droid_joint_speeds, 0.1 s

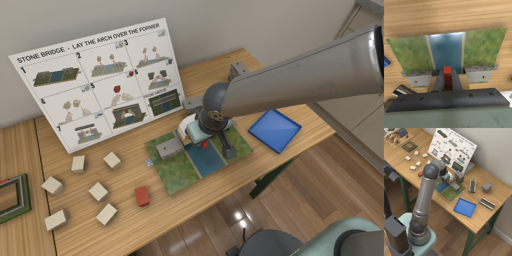R joints -15 23 12 113 -18 34 39, 504 192 71, 21 0 -98, -1 100 0, 15. Torso joints 458. Camera 247 386 598, 48 -29 -82, -48 -88 3

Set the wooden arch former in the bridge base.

[0.00, 0.05, -0.02, 0.01, -0.03, -0.06, 0.01, 1.00, 0.000]
